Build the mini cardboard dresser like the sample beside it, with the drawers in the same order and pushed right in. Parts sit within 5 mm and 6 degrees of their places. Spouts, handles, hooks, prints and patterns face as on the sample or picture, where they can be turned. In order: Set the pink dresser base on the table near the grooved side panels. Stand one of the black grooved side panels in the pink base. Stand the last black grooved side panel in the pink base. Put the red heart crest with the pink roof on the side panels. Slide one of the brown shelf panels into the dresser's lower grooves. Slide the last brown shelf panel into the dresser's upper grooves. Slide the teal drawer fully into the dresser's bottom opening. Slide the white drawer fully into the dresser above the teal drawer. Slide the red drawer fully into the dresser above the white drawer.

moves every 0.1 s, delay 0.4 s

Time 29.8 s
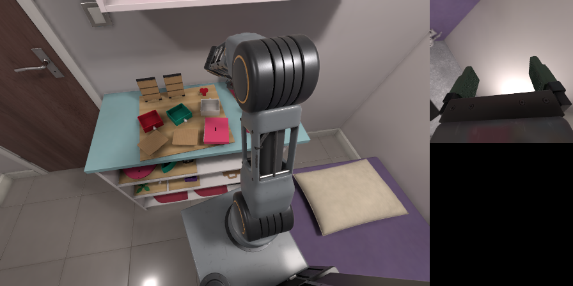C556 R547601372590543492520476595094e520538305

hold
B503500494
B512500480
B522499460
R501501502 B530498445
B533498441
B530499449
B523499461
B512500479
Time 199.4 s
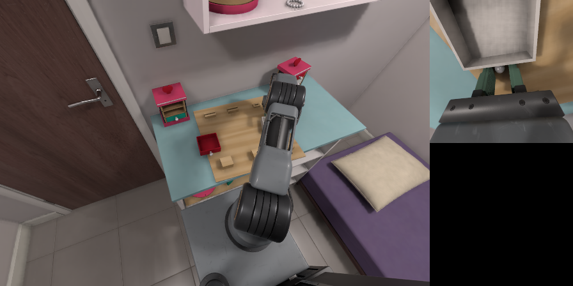C556 R572679409500598483400500500028e550589346

hold
R500498500
R499491500500499500496
R497484499500497500505
R491482496500490502500
R483485493499482503500
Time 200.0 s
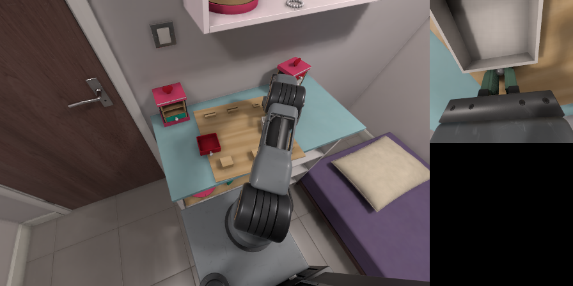C556 R572679409500598483400500500014e550589346

R475489491499474504500
R471491489500469505500
R469492488500466506500
R469492488500465506500
R469493488501465505500
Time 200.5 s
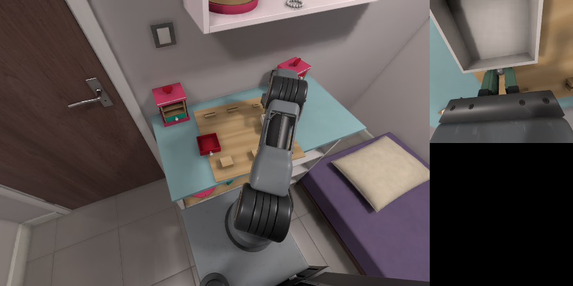C556 R565671406501598482403496475014e546580344

R470492488501466505500
R469492489501466505500
R469493489501466505500
R470493489502466504500
R470492489502465504500
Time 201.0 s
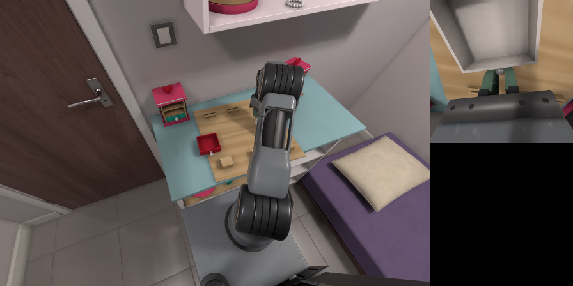C556 R549667400502599485437489423014e538568340

R470492489502465503500
R470493489502466503500
R470493489503466503500
R470493490503466503500
R470493490503465502500
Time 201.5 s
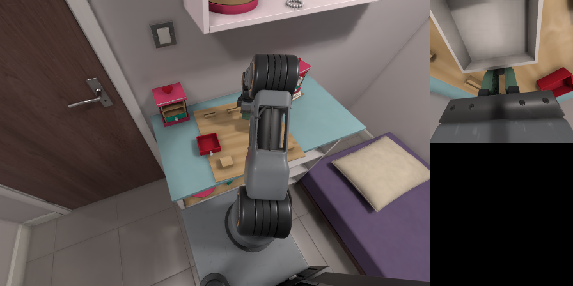C556 R534664394502599489490489401014e530559334

R471493490503465502500
R471493489503466502500
R470493489504466502500
R470493490504466501500
R470492490504465500500
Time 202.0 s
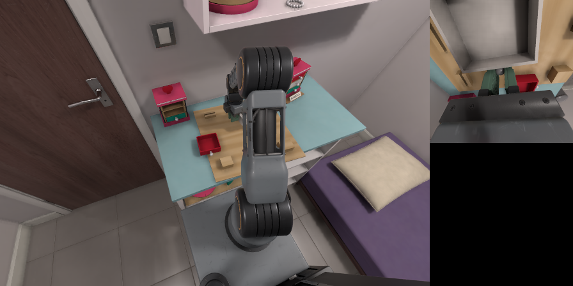C556 R519660389503600496551495414014e523553327

R471493490505465500500
R471493490505466500500
R471493489505466500500
R471493490505466500500
R472493490506468499500
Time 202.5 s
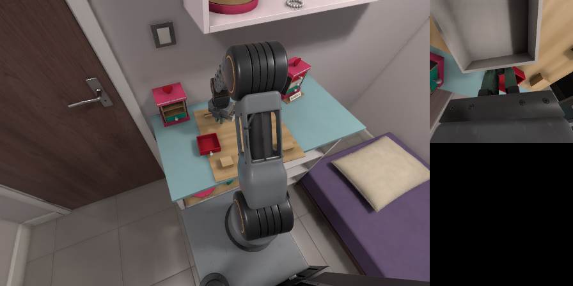C556 R503656383501600505592501461014e517547320

R475494491506471499500
R482495494504479499500
R490497497502488500500
R496499499
hold
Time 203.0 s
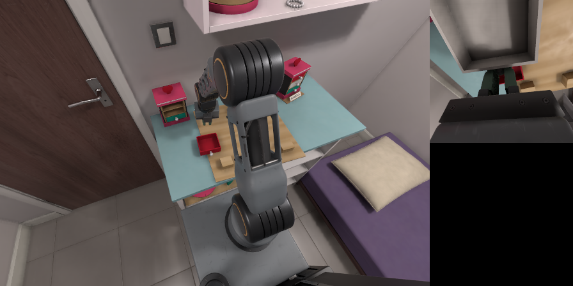C556 R487652377495599515597501526014e512544313

R500500500500500500500
hold
R500500500
R496502499501500500500
R490506498502500501500
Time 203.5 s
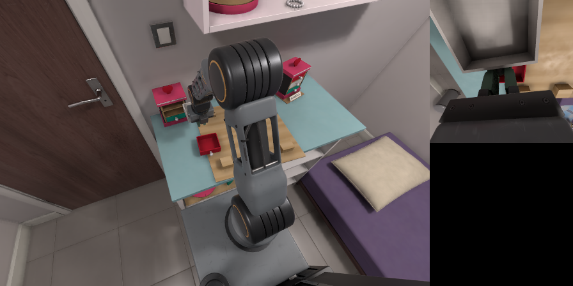C556 R484652376493598516593500536014e512543312

R478513496504500502500
R467520494505500502500
R460523492506500503500
R461523492507500504500
R470518496505500503500
R479513501503500502500
